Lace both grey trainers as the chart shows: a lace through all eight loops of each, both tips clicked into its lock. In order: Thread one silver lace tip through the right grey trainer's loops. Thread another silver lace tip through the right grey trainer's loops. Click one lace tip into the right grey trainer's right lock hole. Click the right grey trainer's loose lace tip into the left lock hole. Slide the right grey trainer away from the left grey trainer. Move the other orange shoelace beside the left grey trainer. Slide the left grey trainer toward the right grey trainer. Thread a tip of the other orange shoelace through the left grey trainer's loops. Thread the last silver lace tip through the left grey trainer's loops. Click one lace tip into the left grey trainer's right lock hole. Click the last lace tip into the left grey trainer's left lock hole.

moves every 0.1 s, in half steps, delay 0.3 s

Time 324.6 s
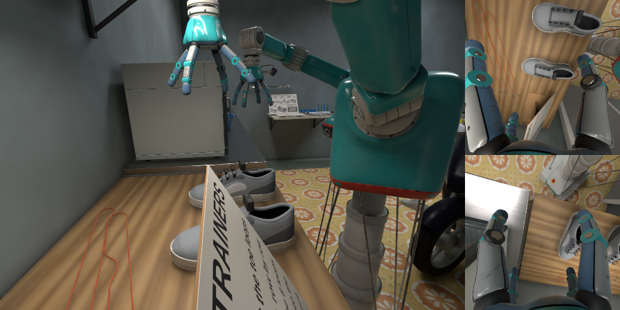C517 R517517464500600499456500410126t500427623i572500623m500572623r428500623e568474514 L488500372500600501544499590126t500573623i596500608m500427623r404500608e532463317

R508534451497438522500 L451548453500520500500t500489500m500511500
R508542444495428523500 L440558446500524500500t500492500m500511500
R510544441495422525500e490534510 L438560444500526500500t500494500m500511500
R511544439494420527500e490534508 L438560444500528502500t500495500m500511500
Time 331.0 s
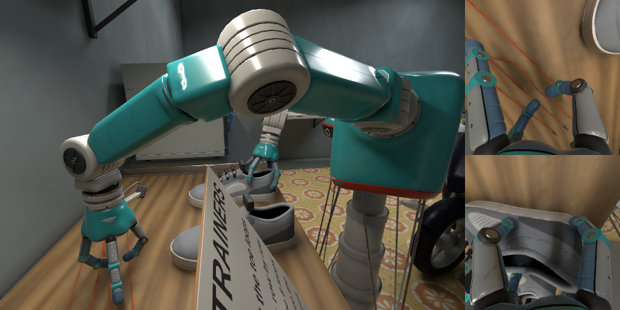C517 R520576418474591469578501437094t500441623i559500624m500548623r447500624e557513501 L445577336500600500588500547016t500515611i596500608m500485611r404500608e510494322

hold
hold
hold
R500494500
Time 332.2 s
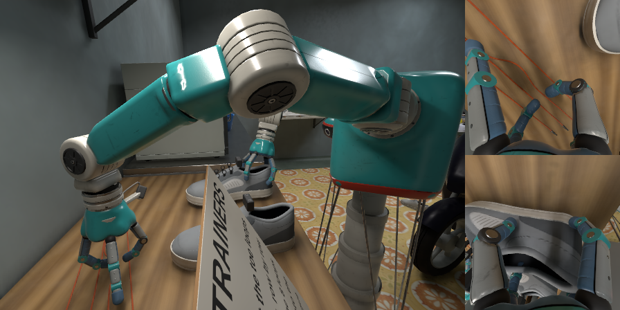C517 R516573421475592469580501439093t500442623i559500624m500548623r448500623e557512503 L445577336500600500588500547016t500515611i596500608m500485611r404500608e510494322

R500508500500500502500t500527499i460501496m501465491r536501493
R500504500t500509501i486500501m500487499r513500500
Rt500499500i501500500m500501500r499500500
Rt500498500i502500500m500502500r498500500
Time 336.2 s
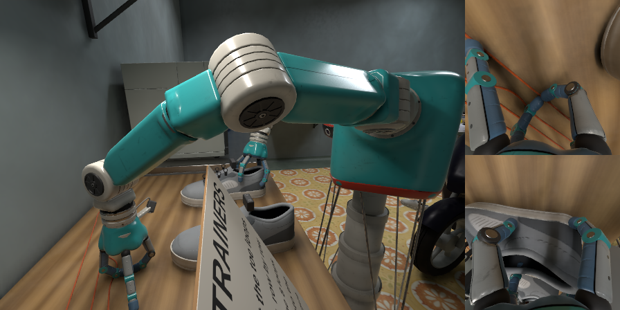C517 R512576424475591468582502442091t500443623i559500624m500548623r446500623e557514504 L446589342499600500588501547000t500506610i597500608m500493610r404500608e507499325

Lt500489491i497500502m500516486r502500502
Lt500483483i495500504m500524474r505500504
Lt500481482i495500504m500526472r507500505
Li495500504r505500504
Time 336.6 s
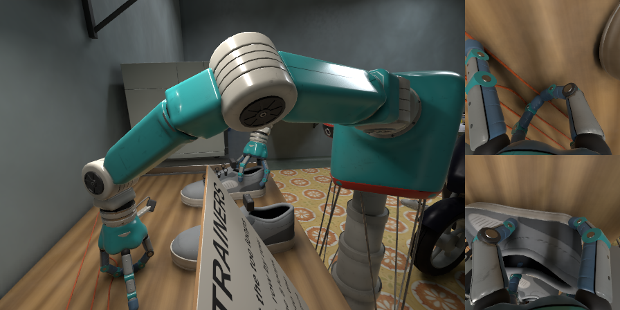C517 R512576424475591468582502442091t500443623i559500624m500548623r446500623e557514504 L446589342499600500588501547000t500505612i596500608m500494612r404500608e507499325

Li495500504r505500504
L501502496r505500504
L501498496i495500504
L500490498i495500504r505500504
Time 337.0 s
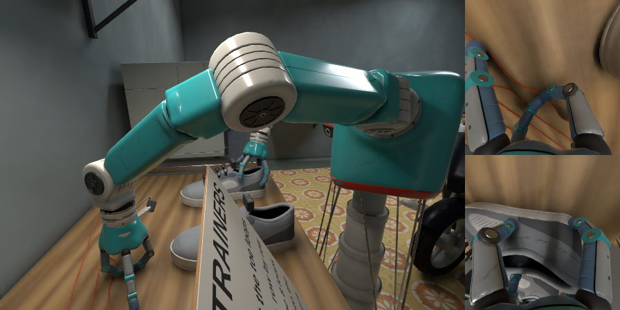C517 R512576424475591468582502442091t500443623i559500624m500548623r446500623e557514504 L446589342499600500588501547000t500504612i595500609m500495611r407500611e507499325

L500484498i495500504r505500504
L500476498i495500504r506500504
L500468498i495500504r505500503
L502464500i494500504
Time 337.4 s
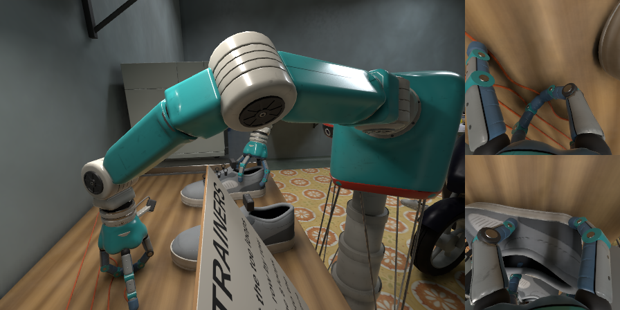C517 R512576424475592468582502442091t500443623i559500624m500548623r446500623e557514504 L446588341500600500588500547000t500504612i592500612m500495612r411500614e507498325

L502466500i494500504r504500503
Ri450499490r548499487 L500478500i494500504r505500503
Ri450499490r548499487 L500490498i494500503r503500502
Ri450499490r548499487 Lr500500499
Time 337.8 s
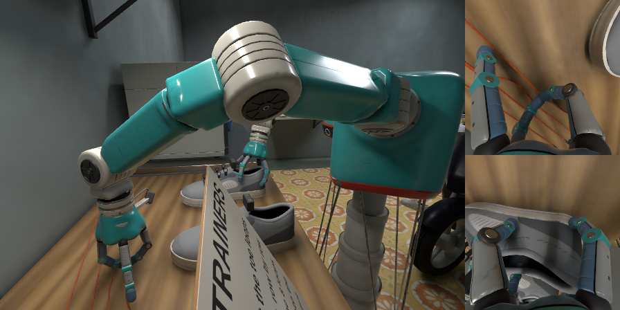C517 R512576424475591468582502442091t500443623i559500624m500548623r446500623e557514504 L446582341500600500588500547000t500504612i587500616m500495612r416500618e508496324

Ri450499490r548499487 Lr500500499
Ri450499490r548499487 Li496500502r501500500
Ri450499490r548499487 Lr504500502
Ri450499490r548499487 L500498500r505500502
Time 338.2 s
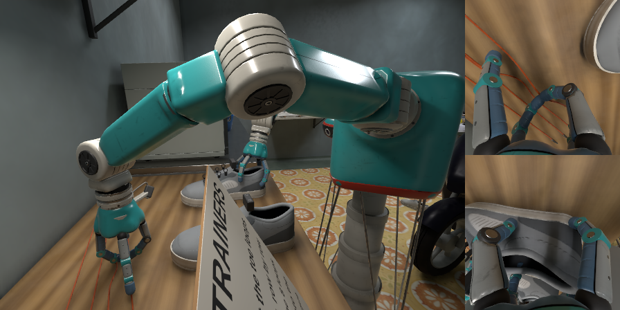C517 R512576424475591468582502442091t500443623i559500624m500548623r446500623e557514504 L446580341500600500588500547000t500504612i579500620m500495612r420500620e509495323

Ri450499490r548499487 L500500500
Ri450498490r548499487
Ri450498490r548499487
Ri450498490r548499487
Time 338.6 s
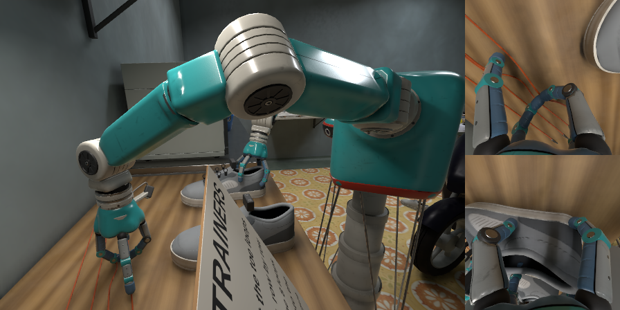C517 R512576424475591468582502442091t500443623i559500624m500548623r446500623e557514504 L446580341500600500588500547000t500504612i576500622m500495612r424500621e509495323

Ri450498490r548498487
Ri450498490r548498487
Ri450498490r548498487
Ri450498490r548498487
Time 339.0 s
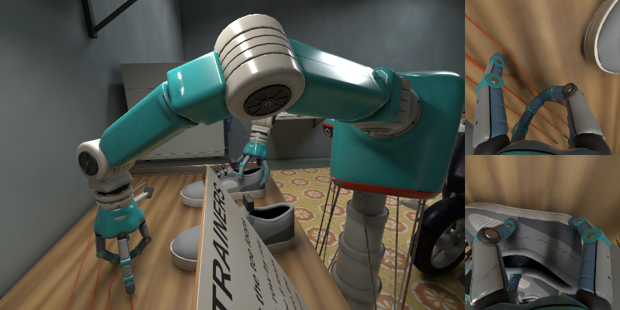C517 R512576424475591468582502442091t500443623i559500624m500548623r446500623e557514504 L446580341500600500588500547000t500504612i576500622m500495612r425500622e509495323

Ri450498490r548498487
Ri450498490r548498487 L499494504
Ri450498490r548498487 L499486514e498488510
Ri450498490r548498487 L498472530
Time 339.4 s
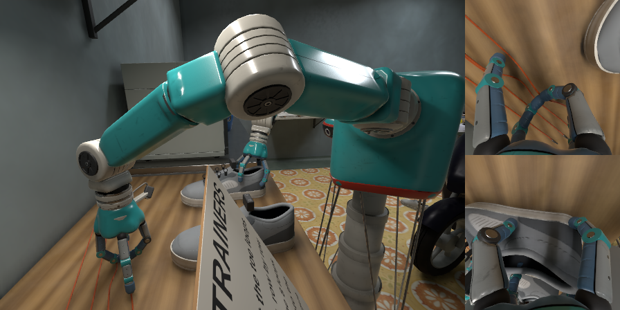C517 R512576424475591468582502442091t500443623i559500624m500548623r446500623e557514504 L446580341500600500588500547000t500504612i576500622m500495612r425500622e509495323

Ri450498490r548498487 L495456550
Ri450498490r548498487 L494446564
Ri450498490r548498487 L495442572
Ri450498490r548498487 L494450576500502500500
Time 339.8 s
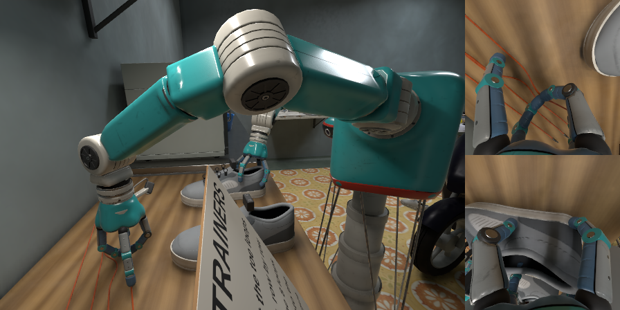C517 R512576424475591468582502442091t500443623i559500624m500548623r446500623e557514504 L446576346500600500588500547000t500504612i576500622m500495612r425500622e508492326

Ri450498490r548498487 L495464583500506500500
Ri450498490r548498487 L496478587500508500500
Ri450498490r548498487 L499490590500510500500
Ri450498490r548498487 L498496594502512500500e477500560
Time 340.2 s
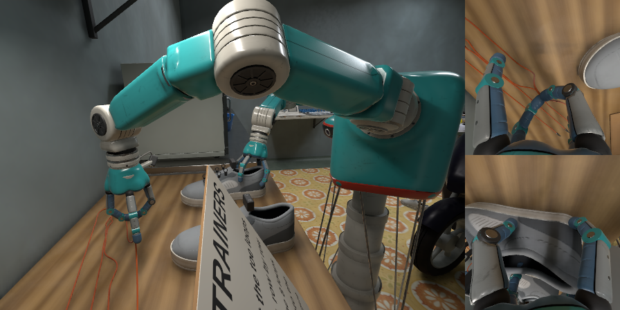C517 R512576424475591468582502442091t500443623i559500624m500548623r446500623e557514504 L444566359500600500589500546000t500504612i576500622m500495612r425500622e506488331

Ri450498490r548498487 L498498596502512500500e479498567
Ri450498490r548498487 L498498596500512500500e481504570
Ri450498490r548498487 L500498594500512500500
Ri450498490r548498487 L500500594500512500500
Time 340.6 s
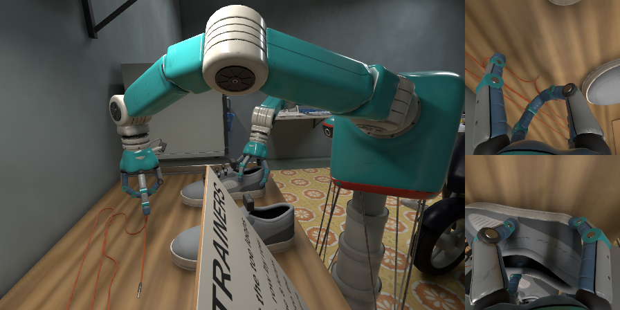C517 R512576424475591468582502442091t500443623i559500624m500548623r446500623e557514504 L444564381500600500592500538000t500504612i576500622m500495612r425500622e501487346

Ri450498491r548498487 L499500592500512500500
Ri450498490r548498487 L498508584500510500500
Ri450498490r548498487 L500522559502508502500
Ri450498490r548498487 L500538537
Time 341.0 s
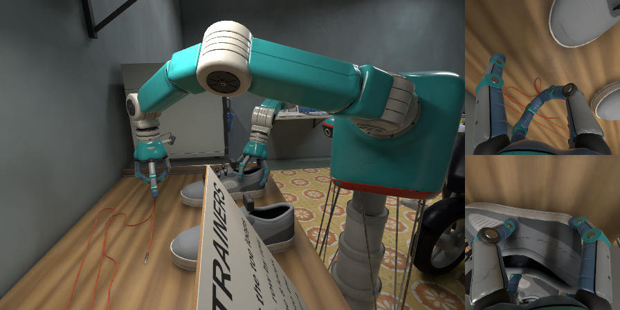C517 R512576424475591468582502442091t500443623i559500624m500548623r446500623e557514504 L443564399500600500595500531000t500504612i576500622m500495612r425500622e498489357

Ri450498491r548498487 L499550514
Ri450498490r548498487 L502560502
Ri450498490r548498487 L500560498500500500500
Ri450498490r548498487 L502552498
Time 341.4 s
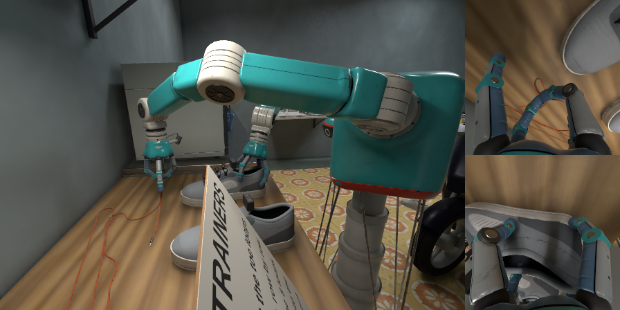C517 R512576424475591468582502442091t500443623i559500624m500548623r446500623e557514504 L443570414500600500597500525000t500504612i576500622m500495612r425500622e496497369

Ri450498491r548498487 L502536500
Ri450497491r548498487 L502520500t500483483i501500499m500524474r498500500
Ri450497490r548498487 Lt500492490i509500495m500514485r491500496
Ri450497490r548498487 L500498498t500505497i516500490m500498496r488500493
